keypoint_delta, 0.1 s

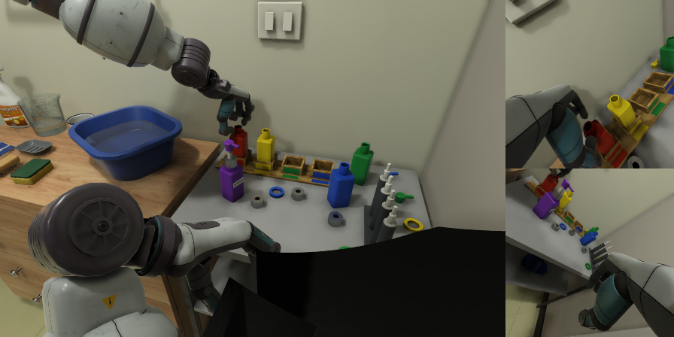R -19 395 249, 35 92 -17, 68 -12 72, 50, tips 22 23 154, 30 93 155, 6 93 154. L -54 385 774, 3 100 3, -58 4 -81, 26, tips 24 -26 133, 25 -91 135, 9 -54 92. Base. Camera 1306, -1 57 82, 100 2 0

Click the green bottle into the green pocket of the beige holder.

R500500499497500498503499504t500500500i500499500m500500500 L493456492496499497503499503t500500500i500500500m500500501 B500500500
